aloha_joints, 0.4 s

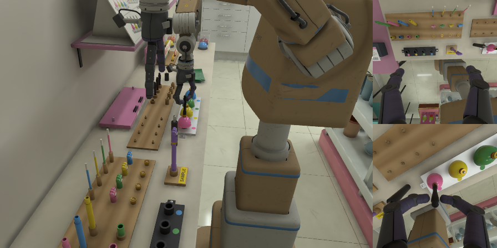R joints 99 23 -126 116 -57 -6 -60, 315 -206 129, 0 0 -100, -52 -85 1, 18, tips 0 -18 130, 0 17 130. L joints 135 30 -107 110 -83 38 -103, 342 226 409, 0 0 -100, 0 -100 0, 126, tips 0 75 146, 0 -74 147. Torso joints 625. Base. Camera 216 854 677, 7 -85 -52, -99 -10 3
[2.359, 0.516, -1.860, 1.927, -1.454, 0.669, -1.791, 1.00, 0.000, 0.075, 0.146, 0.000, -0.074, 0.147, 1.732, 0.396, -2.195, 2.019, -1.002, -0.099, -1.047, 0.15, 0.000, -0.018, 0.130, 0.000, 0.017, 0.130, 0.625, 0.000, 0.000, 0.000]

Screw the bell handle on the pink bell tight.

[2.359, 0.516, -1.860, 1.927, -1.454, 0.669, -1.791, 1.00, 0.000, 0.075, 0.146, 0.000, -0.074, 0.147, 1.725, 0.404, -2.184, 2.026, -1.012, -0.111, -1.918, 0.15, 0.000, -0.018, 0.130, 0.000, 0.017, 0.130, 0.625, 0.000, 0.000, 0.000]
